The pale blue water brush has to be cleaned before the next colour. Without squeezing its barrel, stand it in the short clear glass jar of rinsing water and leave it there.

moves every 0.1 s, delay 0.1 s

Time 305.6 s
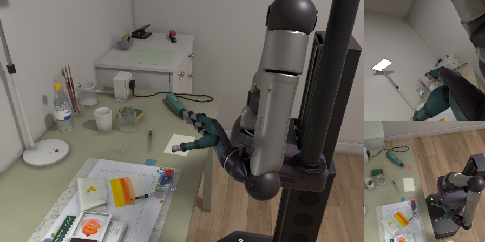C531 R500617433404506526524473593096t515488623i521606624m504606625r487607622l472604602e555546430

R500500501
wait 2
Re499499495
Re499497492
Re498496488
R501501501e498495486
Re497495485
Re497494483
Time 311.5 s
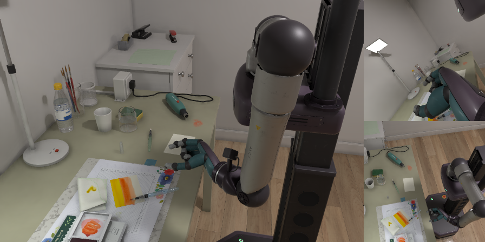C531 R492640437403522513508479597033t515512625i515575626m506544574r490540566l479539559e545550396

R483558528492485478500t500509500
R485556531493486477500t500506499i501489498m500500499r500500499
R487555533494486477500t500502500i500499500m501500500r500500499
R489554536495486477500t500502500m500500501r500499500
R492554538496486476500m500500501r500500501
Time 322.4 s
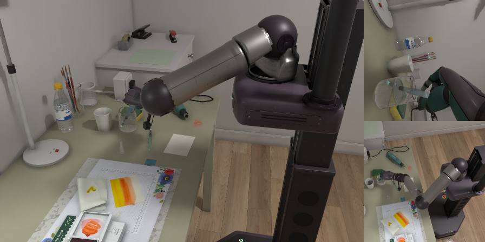C531 R445671568478563574410457510005t515531624i516559625m507544569r490541562l479540556e484603454

hold
hold
Ri500499500
Rt500501500
Rt500499500i500501500
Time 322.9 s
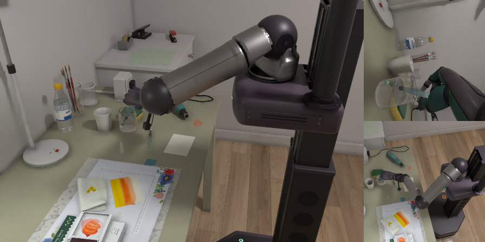C531 R445671568478563574410457510006t515531624i516560625m507544569r490541562l479540556e484603455

Rt500496500i500503500
Rt500494500i500505500
Rt500493500i499509500m500500502r500500502l500500502
Rl500499502
Rt500498500m500500502l500499503
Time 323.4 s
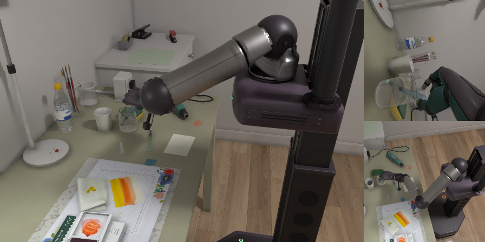C531 R445671568478563574410457510015t515525624i515566625m507544570r490541563l479540557e484603455

Rm500500502r500500502
Rm500500502
R501499500t500495500i500506500m500500502
R501497494t500483500i500518500m500500502r500500501
R502494487t500482500e506501483
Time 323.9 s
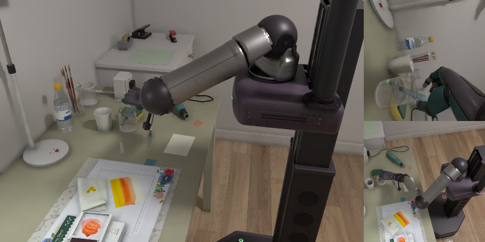C531 R445671568478563574410457510022t515521624i515573625m507544573r490541565l478539559e484603455

R504489477t500487500i500512500e508497473
R507484469e511493464
R511476461l500500501e515488455
R515470456e521486448
R519465455e525484445
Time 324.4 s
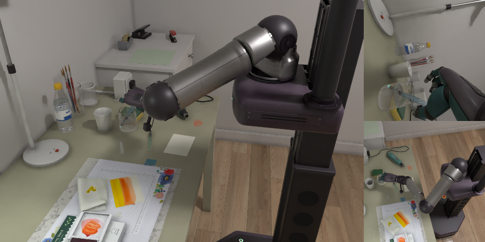C531 R447665557478563574410457510045t515506625i515588625m507544574r490540566l478539559e487601444

R521462456e528482446
R523461460e526477452
R523462464
R521467470
R518473477
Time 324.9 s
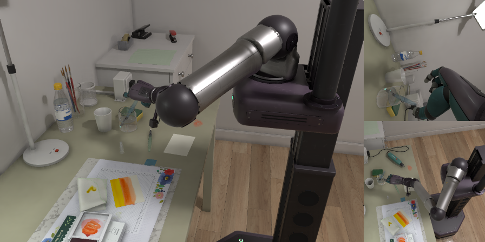C531 R455651541478563574410457510045t515505625i515588625m507544574r490541566l478539560e497593425

R512482486
R507490493
hold
hold
hold
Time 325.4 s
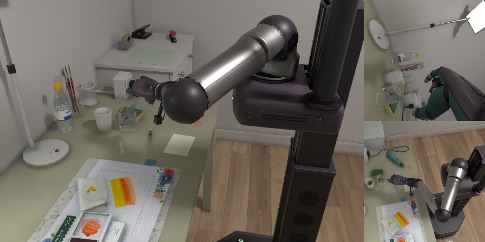C531 R459645536478563574410457510045t515505625i515588625m507544574r490541566l478539560e501587418

hold
hold
hold
hold
hold
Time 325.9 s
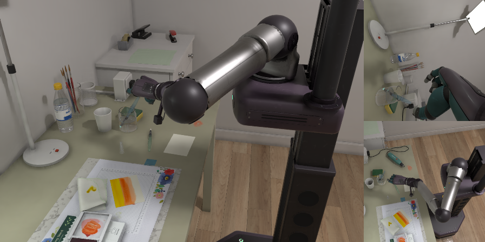C531 R459645536478563574410457510045t515505625i515588625m507544574r490541566l478539560e502587418

hold
hold
hold
hold
hold
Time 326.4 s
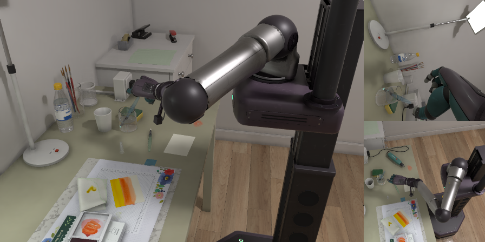C531 R459645536478563574410457510045t515505625i515588625m507544574r490541566l478539560e502587418

done
